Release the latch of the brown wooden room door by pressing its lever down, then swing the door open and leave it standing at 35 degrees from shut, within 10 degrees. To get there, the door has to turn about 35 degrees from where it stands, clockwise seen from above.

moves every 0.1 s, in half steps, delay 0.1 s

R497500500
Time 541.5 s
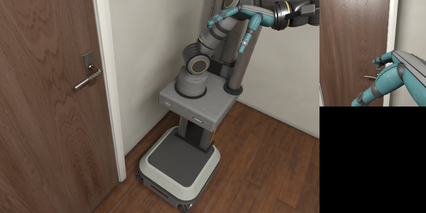C545 R542570382432560458431468565081t513490603i518589604m503590605e570580457

Rt506503501i500503499m500501500
Rt531522501i501508497m500508499
Rt549548489i503521488m500519496
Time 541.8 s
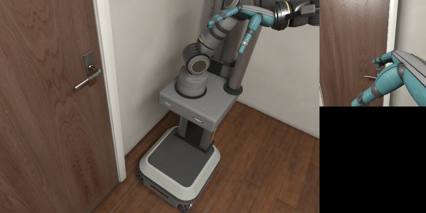C545 R542570382432560458431468565081t514490603i518589604m503590605e570580457

Rt544570472i504527481m500530487
Rt512577460i504524481m500529483
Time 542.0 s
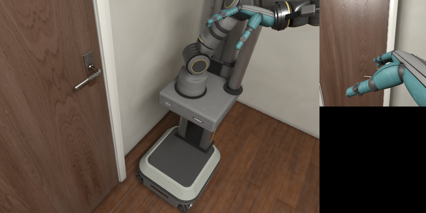C545 R542570382432560458431468565078t540506604i519596601m503598605e570580457

Rt489558466i502515486m500517489
Rt485531481i501504496m500510491
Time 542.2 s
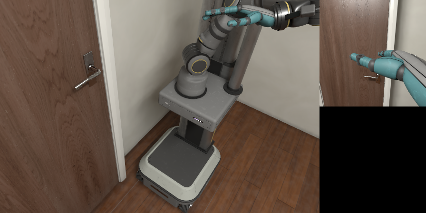C545 R542570382432560458431468565050t567554583i521615588m503618595e570580457

Rt493509493i500498502m500503497
Rt497502499i499482511m501492505
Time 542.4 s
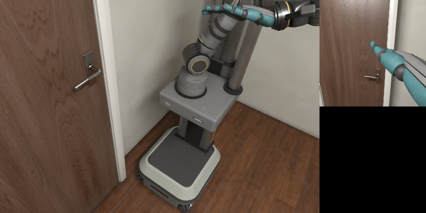C545 R542570382432560458431468565027t553584564i522619583m503626589e570580457

Rt500499502i498463511m501470513
Rt501497503i498456502m501453508
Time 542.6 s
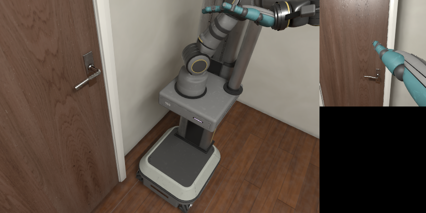C545 R542570382432560458431468565024t553584563i522615588m503625589e570580457

Rt502497503i498466495m500455499
hold
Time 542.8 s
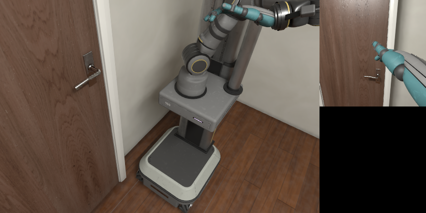C545 R542570382432560458431468565000t553582566i520578593m504590600e570580457

Ri500494497
Rm500496498
